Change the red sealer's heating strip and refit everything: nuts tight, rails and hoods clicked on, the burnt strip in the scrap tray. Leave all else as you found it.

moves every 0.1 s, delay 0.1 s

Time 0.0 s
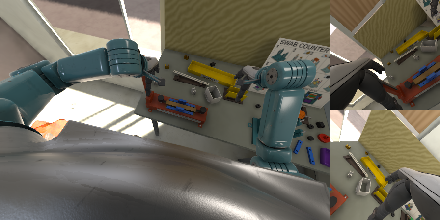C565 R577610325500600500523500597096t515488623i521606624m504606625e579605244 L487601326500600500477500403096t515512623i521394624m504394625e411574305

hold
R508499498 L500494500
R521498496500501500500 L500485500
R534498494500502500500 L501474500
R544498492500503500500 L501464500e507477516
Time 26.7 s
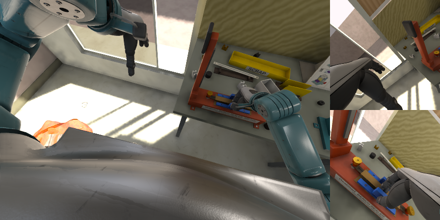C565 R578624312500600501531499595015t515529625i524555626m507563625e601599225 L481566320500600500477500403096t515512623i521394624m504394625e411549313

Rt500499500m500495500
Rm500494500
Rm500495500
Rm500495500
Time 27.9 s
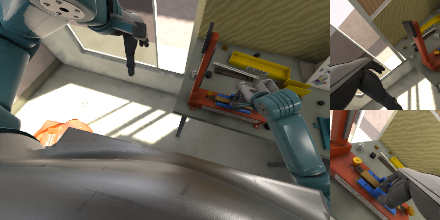C565 R578623312500600500531500595006t515532624i526553625m501553624e601599226 L481566320500600500477500403096t515512623i521394624m504394625e411549313

R500494501
R500497501
hold
R500500500
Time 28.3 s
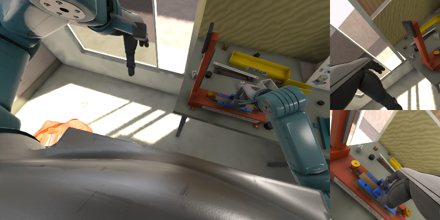C565 R578620312500600500531500595006t515532624i526553625m501553624e601598227 L481566320500600500477500403096t515512623i521394624m504394625e411549313

hold
hold
Rt502530487i494484493m504487493
R500496500t501524491i495487495m504489495
R500489500500498500500t500519493i497489495m503492496
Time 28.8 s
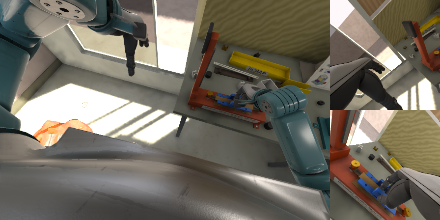C565 R578620312500600500531500595006t515533624i523554625m504554624e601598228 L481566320500600500477500403096t515512623i521394624m504394625e411549313

R500479503499496500500t500515495i499491496m501495498
R501467507499495500500t499513496m500496498
R501460515500495500500t499512496i498493497m500497498
R501458525500496500500t500510497i499494498
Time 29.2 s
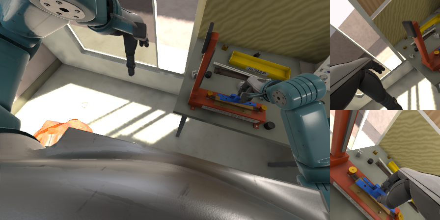C565 R579609314500600500525500597007t514532624i523553625m507555625e603596233 L481566320500600500477500403096t515512623i521394624m504394625e411549313

R500464535499496500500
R500475544499496500500t501508498i499495498
R501489549500496500500
R501502551500496500500t502508498
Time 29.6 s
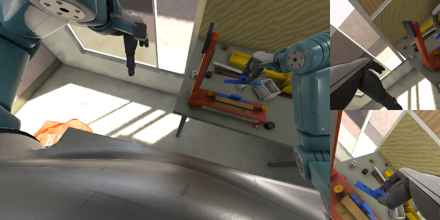C565 R579596330500600498519501598008t513532624i524553625m507556625e602589251 L481566320500600500477500403096t515512623i521394624m504394625e411549313

R501515549501495500500i499496499m500496499
R501528544501495500500
R501539536501496500500
R501546527501496500500t501508498i499495498
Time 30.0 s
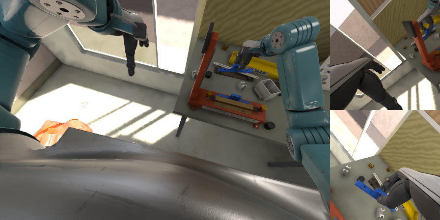C565 R579604350500600498512502599008t514532624i524554626m507556626e596585263 L481566320500600500477500403096t515512623i521394624m504394625e411549313

R501550518501496500500
R501551511500496500500
R500546506500496500500
R500536502
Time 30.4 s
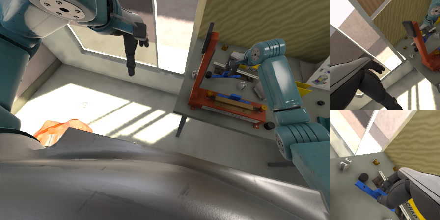C565 R579624357500600497507503600008t514532624i524553625m507556626e591587264 L481566320500600500477500403096t515512623i521394624m504394625e411549313

R500526500501499499500
R500519499
R500513500
R500509500
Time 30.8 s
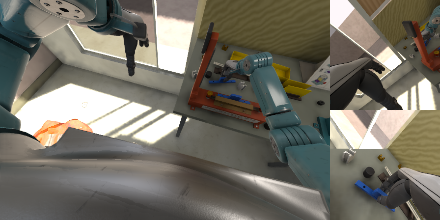C565 R579634358501600498505502600008t514532624i524553625m507556626e589589263 L481566320500600500477500403096t515512623i521394624m504394625e411549313

Rt502508498
hold
R500501500
hold
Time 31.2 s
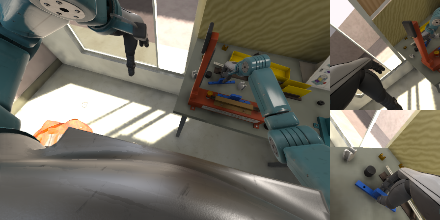C565 R579636358501600498505502600008t514531624i524553625m507555625e588590263 L481566320500600500477500403096t515512623i521394624m504394625e411549313

hold
Rt501504499i499498499m500499499
Rt501500500i500499500m500499500
Rt500499500i500501500m500501500
Rt500499500i500502500m500502500
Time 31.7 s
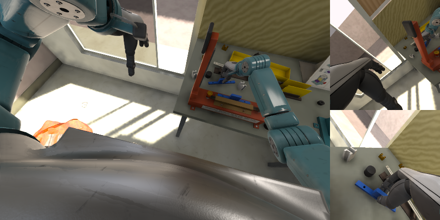C565 R579636358501600498505502600009t514531624i524554625m507556625e588590263 L481566320500600500477500403096t515512623i521394624m504394625e411549313

Rt500498500i500503500m500503500
Rt500497500i500503500m500503500
Rt500494500i500510500m500509500
Rt501496500
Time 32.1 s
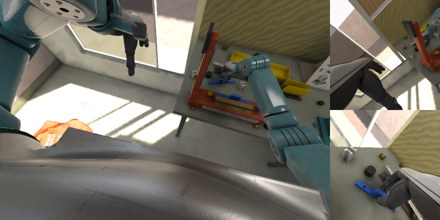C565 R579636358501600498505502600014t514528624i524556625m507558625e588590263 L481566320500600500477500403096t515512623i521394624m504394625e411549313

Rt501499500
Rt501503500i500503500
R500492500
R500478500
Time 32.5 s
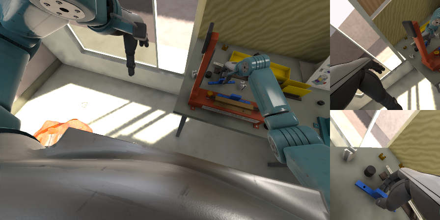C565 R579636358501600498505502600025t515525624i524565625m507566625e588590263 L481566320500600500477500403096t515512623i521394624m504394625e411549313

R501468493500502500500m499500500
R502466481500506501500
R503469467501509501500
R504473457501511500500e519509472
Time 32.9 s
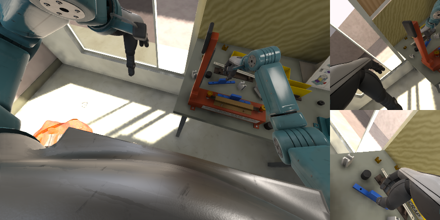C565 R579624354500600499509501600023t515528624i524565625m506566625e591589261 L481566320500600500477500403096t515512623i521394624m504394625e411549313

R504481451500511500500
R504491449500511500500
R504498453500509500500
R503502462499507500500
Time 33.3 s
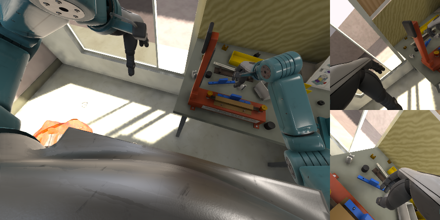C565 R581616335500600501524499597023t515528624i524565625m506566625e599594247 L481566320500600500477500403096t515512623i521394624m504394625e411549313

R502506476499504500500
R501511489
R500514497
R500514500
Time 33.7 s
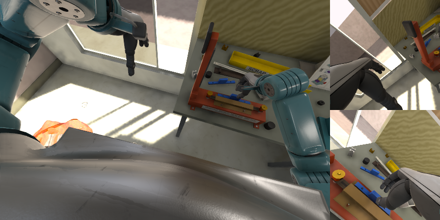C565 R582618323500600500531500595023t515528624i524565625m506566625e601597237 L481566320500600500477500403096t515512623i521394624m504394625e411549313

R500512501
R500510501
R500506500
hold
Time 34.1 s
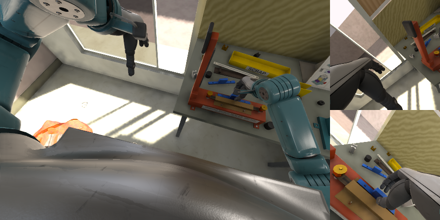C565 R582623323500600500531500595023t515528624i524565625m506566625e600598235 L481566320500600500477500403096t515512623i521394624m504394625e411549313

hold
Rt500503500i500498500m500497500
Rt500505500i500496500m500495500
Ri500496500m500495500
Rt500504500i500495500m500495500
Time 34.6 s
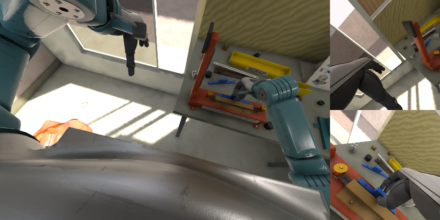C565 R582624323500600500531500595019t515530624i524564625m506564625e600598235 L481566320500600500477500403096t515512623i521394624m504394625e411549313

Rt500502500i500495500m500495500
Rt500499500i500495500m500495500
Ri500495500m500495500
Ri500495500m500495500
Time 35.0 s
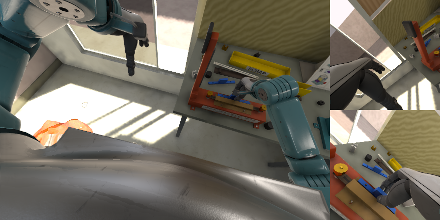C565 R582624323500600500531500595011t515532625i524558625m506558626e600598235 L481566320500600500477500403096t515512623i521394624m504394625e411549313

R500501500t500501500i500498500m500499500
Rt501513497i499495498m500495497
R499501499t502524492i497490496m499490494
Rt503531486i497486493m499486491
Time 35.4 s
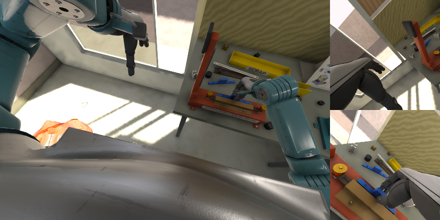C565 R582624323500600500531500595009t515532625i524555626m506555626e600598235 L481566320500600500477500403096t515512623i521394624m504394625e411549313

Rt503529487i497486493m499486492
R500498501t503530487i497484493m499485492
R500495501
R500493502i496485494
R500491502
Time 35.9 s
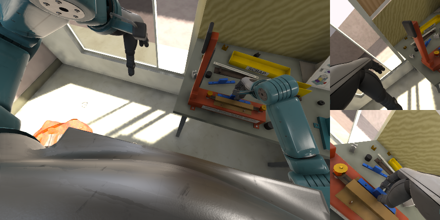C565 R582624323500600500531500595006t515534624i526555625m503555625e600598235 L481566320500600500477500403096t515512623i521394624m504394625e411549313

R500491501
R501494501
hold
R500499500
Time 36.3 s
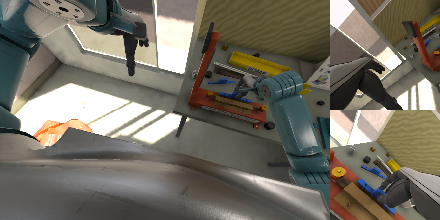C565 R582620324500600500531500595006t515533624i525554625m502554625e600597237 L481566320500600500477500403096t515512623i521394624m504394625e411549313

hold
hold
R501499505500504501500t503528488i495487494m503487493
R503498512500509501500t502523491i496489495m503490495
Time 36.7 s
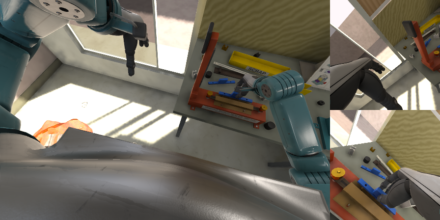C565 R582620324500600500531500595006t515533624i525554625m502554625e600597237 L481566320500600500477500403096t515512623i521394624m504394625e411549313

R506500522500511500500t501519493i497491496m502492496
R507506529500510500500t500516495i499492497m500494498
R508517529500510500500t500513496i498493498m500495498
R507526523500509500500t500512497
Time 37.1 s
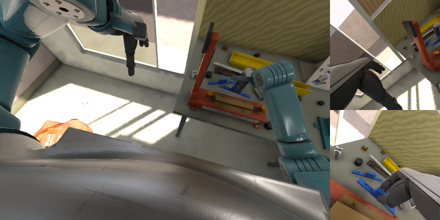C565 R585621334499600500545501589007t515533624i524555625m506555626e596597245 L481566320500600500477500403096t515512623i521394624m504394625e411549313

R504527516501507499500t500511497i498494498
R502522510501505499500t500510497
R501517504m500495498
R501514501i499495498
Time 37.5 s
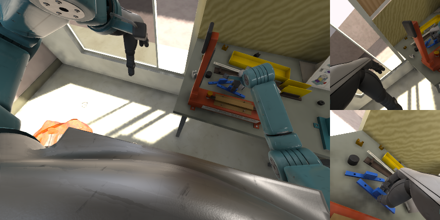C565 R586632340499600500553500585007t515533625i523555626m507555626e590598249 L481566320500600500477500403096t515512623i521394624m504394625e411548313

R500511500
R500506500t501510497m499496498
R500503500
Ri500495498
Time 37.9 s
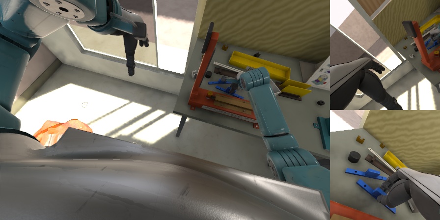C565 R587635341500600500553500585007t515533624i523555626m507555626e589598249 L481566320500600500477500403096t515512623i521394624m504394625e411549313

hold
hold
Rt500505499i499498499m500498499
Rt499500500i499500500m500500501
Rt500499500i499501500m500501500
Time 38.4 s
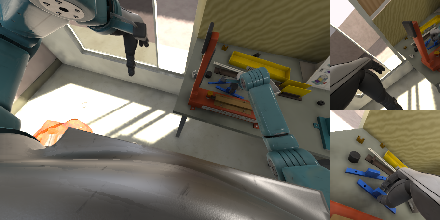C565 R587636341500600500553500585008t515532624i524555625m506555626e589598249 L481566320500600500477500403096t515512623i521394624m504394625e411549313

Rt500499500i500502500m500502500
Rt500498500i500502500m500502499
Rt500497500i500503500m500503500
Rt500492500i500511500m500510500
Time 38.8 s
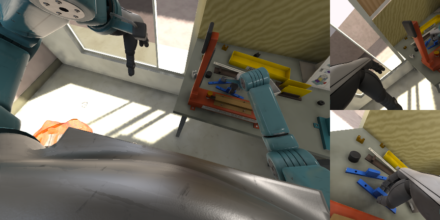C565 R587636341500600500553500585012t514530625i523557625m506558626e589598249 L481566320500600500477500403096t515512623i521394624m504394625e411549313

Rt501490500i500514500m500514500
Rt501493500
Rt501498500
hold
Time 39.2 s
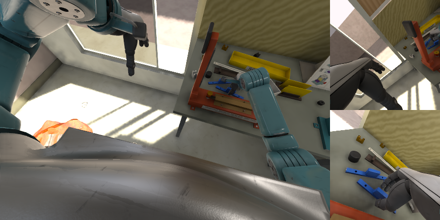C565 R587636341500600500553500585034t515521625i523570625m506571626e589598249 L481566320500600500477500403096t515512623i521394624m504394625e411549313

hold
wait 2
R500492500
R500478500
R498470492500497500500
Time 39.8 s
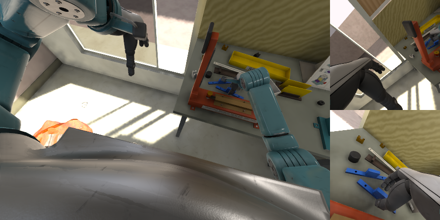C565 R587635341500600500553500585035t515522625i523571625m506572626e589598249 L481566320500600500477500403096t515512623i521394624m504394625e411549313

R494469479500492500500e517497488
R491476466500488500500
R488486457499486500500
R488494457499487500500
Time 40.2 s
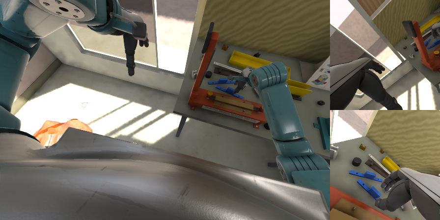C565 R584622333500600501544499590035t515522625i523571625m506572626e595597244 L481566320500600500477500403096t515512623i521394624m504394625e411549313

R490500465499491500500
R494508477499495500500
R497515490
R499517498
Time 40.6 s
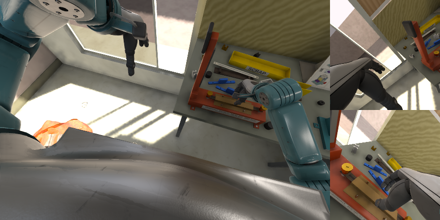C565 R580622318500600500532500595035t515522625i523571625m506572626e600598231 L481566320500600500477500403096t515512623i521394624m504394625e411548313

R500513500
R500507500
hold
hold
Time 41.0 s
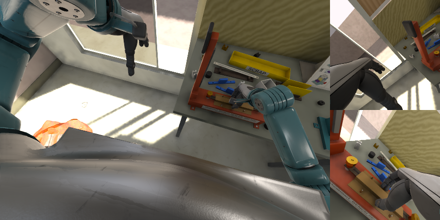C565 R580627317500600500531500595035t515522625i523571625m506572626e599599229 L481566320500600500477500403096t515512623i521394624m504394625e411548313

Rt500505500i500497500m500497500
Rt500507500i500495500m500494500
Rt500507500
Rt500506500i500495500m500494500
Rt500501500i500495500m500494500
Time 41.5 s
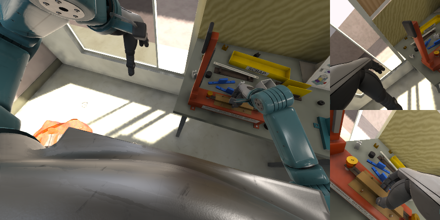C565 R580627317500600500531500595025t515527625i523567625m506567626e599599229 L481566320500600500477500403096t515512623i521394624m504394625e411548313

Ri500495500m500494500
Rt500500499i500495500m500499500
Rt500506499i500499500m500499499
Rt501511497i500499499m500498498
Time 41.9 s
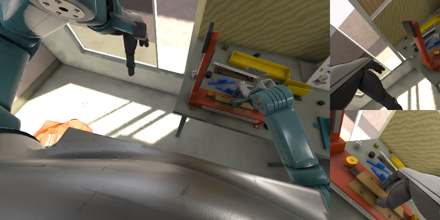C565 R580627317500600500531500595022t515526625i524562626m506563626e599599229 L481566320500600500477500403096t515512623i521394624m504394625e411548313

Rt501512498m500497499
Rt501510498i500497499m500496499
hold
Rt500508498
hold
hold
Rt500507499i499497499
hold
hold
R500501500m500497499
Rt499507498
Rt499505499
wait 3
R500495500
R500489500
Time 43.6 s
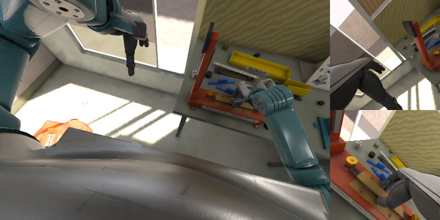C565 R580627317500600500531500595020t515528625i524563625m507563626e599599229 L481566320500600500477500403096t515512623i521394624m504394625e411548313

R500485500501499500500t501505499
R502484500501500500500
R511479499500505500500
R522474497500510500500
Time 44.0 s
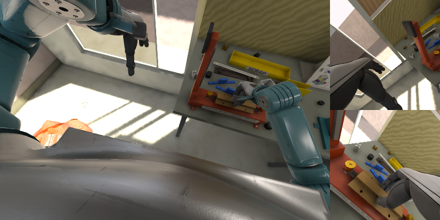C565 R580622317500600500531500595021t515527625i523563625m507563626e600598231 L481566320500600500477500403096t515512623i521394624m504394625e411548313

R535477495500512500500t500506499
R545483493500513500500t499506499
R550490492499513500500e518488490
R550494492500513500500e517488488
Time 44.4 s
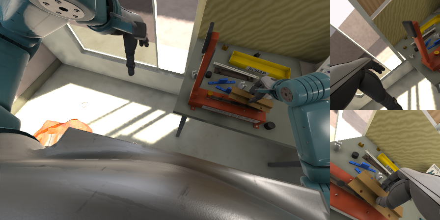C565 R594613315500600500546500589020t515527625i523563625m507563626e605595231 L481566320500600500477500403096t515512623i521394624m504394625e411548313

R550498492500512500500
R550501492500512500500
R551503493500513500500
R550506493500513499500
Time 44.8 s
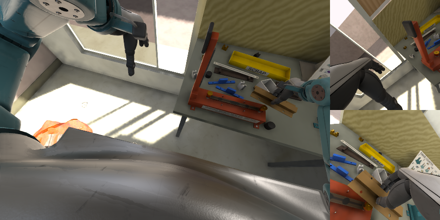C565 R616611312499600500562500579020t514527625i523563625m507563626e611591226 L481566320500600500477500403096t515512623i521394624m504394625e411548313

R549510492500513499500
R549513492500512499500
R546519493500512500500
R543525494500513500500
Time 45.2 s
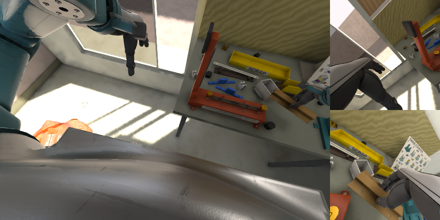C565 R637615309499600500575500566020t514527625i523563625m507563626e613589223 L481566320500600500477500403096t515512623i521394624m504394625e411548313

R534532495500513499500
R525536496500512499500
R514534498500509499500
R506527500500506499500
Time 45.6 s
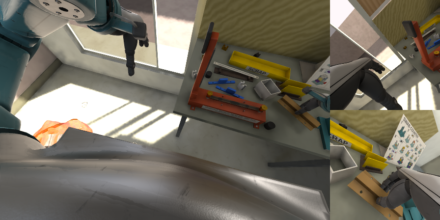C565 R652628307499600500586501551020t514527625i523563625m507563626e612590224 L481566320500600500477500403096t515512623i521394624m504394625e411548313

R501520500500503500500
R499515500
R499510500
R500506500500500499500
